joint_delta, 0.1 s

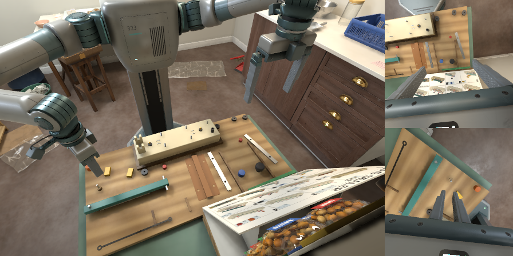R joints 89 55 -88 112 -90 91 -59, 558 -305 127, -1 0 -100, -90 -44 0, 20. L joints 117 38 -100 88 111 -98 50, 634 244 344, 0 0 -100, 0 100 0, 128. Torso joints 673. Base. Camera 982 -131 688, -63 25 -73, 36 93 0

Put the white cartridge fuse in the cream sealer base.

R461517488483458465587500 B500500500
